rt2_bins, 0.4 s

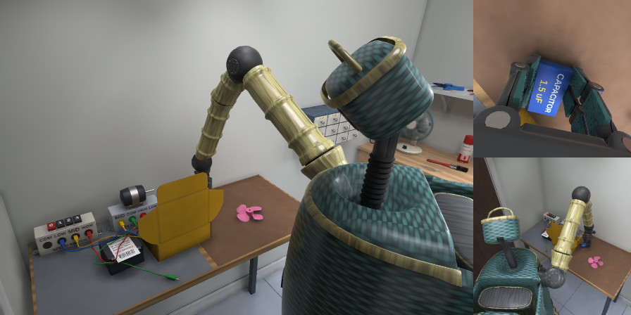R 651 -488 22, 0 0 -100, -97 -24 0, 44. Base. Camera 142 582 820, 29 -86 -42, -94 -33 3

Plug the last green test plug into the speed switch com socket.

0 113 125 128 128 128 83 157 128 128 128
